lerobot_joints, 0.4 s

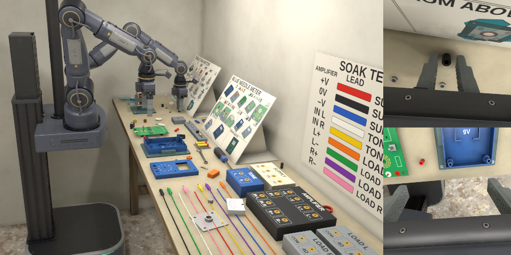R joints 6 -2 -2 121 -23 60 4, 321 -300 168, 0 0 -100, 0 -100 0, 110. L joints -11 56 -10 71 -14 56 18, 587 154 23, 0 1 -100, 7 -100 -1, 24. Torso joints 477. Base. Camera 34 -1836 646, 28 90 -34, 96 -29 3
{"right_j1.pos": 6.0, "right_j2.pos": -2.0, "right_j3.pos": -1.8, "right_j4.pos": 120.7, "right_j5.pos": -23.0, "right_j6.pos": 60.5, "right_j7.pos": 3.5, "right_grip.pos": 100, "left_j1.pos": -11.3, "left_j2.pos": 56.3, "left_j3.pos": -10.3, "left_j4.pos": 71.2, "left_j5.pos": -14.1, "left_j6.pos": 55.9, "left_j7.pos": 18.0, "left_grip.pos": 22, "t1.pos": 477.3, "forward.pos": 0.0, "left.pos": 0.0, "turn_left.pos": 0.0}

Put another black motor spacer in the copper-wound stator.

{"right_j1.pos": 6.0, "right_j2.pos": -2.0, "right_j3.pos": -1.8, "right_j4.pos": 120.8, "right_j5.pos": -23.0, "right_j6.pos": 60.5, "right_j7.pos": 3.5, "right_grip.pos": 100, "left_j1.pos": -11.3, "left_j2.pos": 56.3, "left_j3.pos": -10.4, "left_j4.pos": 71.4, "left_j5.pos": -14.1, "left_j6.pos": 55.6, "left_j7.pos": 18.0, "left_grip.pos": 0, "t1.pos": 477.3, "forward.pos": 0.1, "left.pos": 0.0, "turn_left.pos": 0.0}
